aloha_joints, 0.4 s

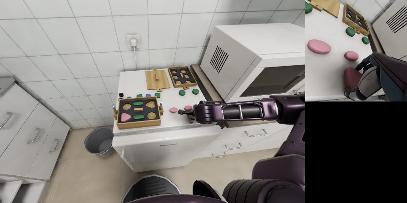R joints 95 69 -125 136 32 -80 114, 397 -272 16, 0 0 -100, 83 -55 0, 28, tips 13 11 104, 13 67 106, 5 37 60, -8 34 53, -18 33 48. Torso joints 646. Base. Camera 127 -16 513, 63 -11 -77, -17 -99 0
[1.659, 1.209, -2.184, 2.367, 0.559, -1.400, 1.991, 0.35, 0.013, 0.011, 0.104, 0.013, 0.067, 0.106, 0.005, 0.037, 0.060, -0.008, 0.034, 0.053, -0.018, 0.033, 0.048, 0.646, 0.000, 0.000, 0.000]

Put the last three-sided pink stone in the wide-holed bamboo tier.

[1.787, 1.246, -2.131, 2.295, 0.706, -1.147, 1.528, 0.16, 0.014, 0.024, 0.102, 0.014, 0.054, 0.104, 0.005, 0.037, 0.056, -0.008, 0.034, 0.051, -0.017, 0.033, 0.046, 0.646, 0.000, 0.000, 0.000]
